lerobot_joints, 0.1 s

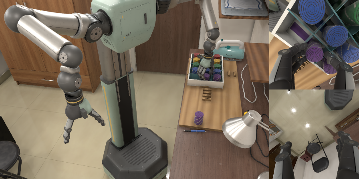R joints -12 119 3 105 -72 24 23, 420 -523 1187, 0 0 -100, 0 100 0, 126, tips 0 -75 145, 23 74 147, 0 74 147, -23 74 147. L joints 68 90 -120 110 -39 -16 -1, 257 495 850, 1 0 -100, 24 97 0, 55, tips 0 38 145, 23 -26 147, 0 -35 147, -23 -27 147. Torso joints 884. Base. Camera 1081 -757 1880, -63 47 -61, 64 76 -7
{"right_j1.pos": -11.8, "right_j2.pos": 118.8, "right_j3.pos": 2.8, "right_j4.pos": 105.4, "right_j5.pos": -72.0, "right_j6.pos": 24.4, "right_j7.pos": 23.0, "right_grip.pos": 100, "right_thumb_x.pos": 0.0, "right_thumb_y.pos": -75.3, "right_thumb_z.pos": 145.1, "right_index_x.pos": 23.0, "right_index_y.pos": 73.6, "right_index_z.pos": 146.7, "right_middle_x.pos": 0.0, "right_middle_y.pos": 73.6, "right_middle_z.pos": 146.7, "right_ring_x.pos": -23.0, "right_ring_y.pos": 73.6, "right_ring_z.pos": 146.7, "left_j1.pos": 68.2, "left_j2.pos": 89.9, "left_j3.pos": -120.3, "left_j4.pos": 110.2, "left_j5.pos": -39.3, "left_j6.pos": -16.0, "left_j7.pos": -1.4, "left_grip.pos": 44, "left_thumb_x.pos": 0.0, "left_thumb_y.pos": 37.6, "left_thumb_z.pos": 145.0, "left_index_x.pos": 23.0, "left_index_y.pos": -26.1, "left_index_z.pos": 146.6, "left_middle_x.pos": 0.0, "left_middle_y.pos": -35.4, "left_middle_z.pos": 146.5, "left_ring_x.pos": -23.0, "left_ring_y.pos": -26.7, "left_ring_z.pos": 146.8, "t1.pos": 884.2, "forward.pos": 0.0, "left.pos": 0.0, "turn_left.pos": 0.0}

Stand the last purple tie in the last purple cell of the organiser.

{"right_j1.pos": -11.8, "right_j2.pos": 118.8, "right_j3.pos": 2.8, "right_j4.pos": 105.4, "right_j5.pos": -72.0, "right_j6.pos": 24.4, "right_j7.pos": 23.0, "right_grip.pos": 100, "right_thumb_x.pos": 0.0, "right_thumb_y.pos": -75.3, "right_thumb_z.pos": 145.1, "right_index_x.pos": 23.0, "right_index_y.pos": 73.6, "right_index_z.pos": 146.8, "right_middle_x.pos": 0.0, "right_middle_y.pos": 73.6, "right_middle_z.pos": 146.8, "right_ring_x.pos": -23.0, "right_ring_y.pos": 73.6, "right_ring_z.pos": 146.8, "left_j1.pos": 68.3, "left_j2.pos": 90.0, "left_j3.pos": -120.3, "left_j4.pos": 110.2, "left_j5.pos": -39.4, "left_j6.pos": -16.0, "left_j7.pos": -1.4, "left_grip.pos": 50, "left_thumb_x.pos": 0.0, "left_thumb_y.pos": 41.7, "left_thumb_z.pos": 145.0, "left_index_x.pos": 23.0, "left_index_y.pos": -36.7, "left_index_z.pos": 146.5, "left_middle_x.pos": 0.0, "left_middle_y.pos": -38.3, "left_middle_z.pos": 146.5, "left_ring_x.pos": -23.0, "left_ring_y.pos": -36.4, "left_ring_z.pos": 146.8, "t1.pos": 884.2, "forward.pos": 0.0, "left.pos": -0.1, "turn_left.pos": 0.0}
